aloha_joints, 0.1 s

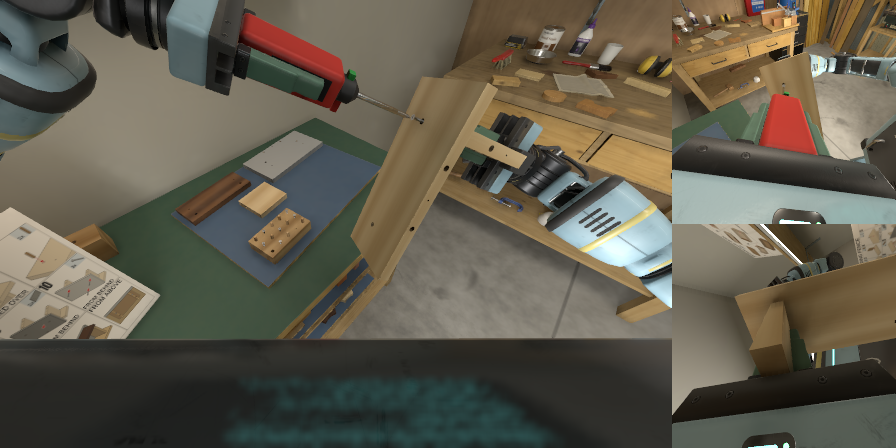R joints 56 52 -48 96 1 67 15, 423 -176 388, -17 89 43, -37 35 -86, 18. L joints 92 40 -50 115 104 -60 -15, 401 28 480, 17 -89 -43, -98 -9 -20, 42. Torso joints 512. Base. Head 0 50. Camera 97 -1 583, 64 0 -77, 0 -100 0
[1.602, 0.702, -0.868, 2.008, 1.823, -1.046, -0.270, 0.38, 0.979, 0.916, -0.839, 1.679, 0.010, 1.165, 0.267, 0.16, 0.512, 0.000, 0.000, 0.000, -0.001, 0.873]

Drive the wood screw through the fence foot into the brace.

[1.600, 0.688, -0.878, 2.006, 1.806, -1.036, -0.262, 0.29, 0.973, 0.914, -0.836, 1.681, 0.019, 1.163, 0.264, 0.00, 0.513, 0.000, 0.000, 0.000, -0.001, 0.873]
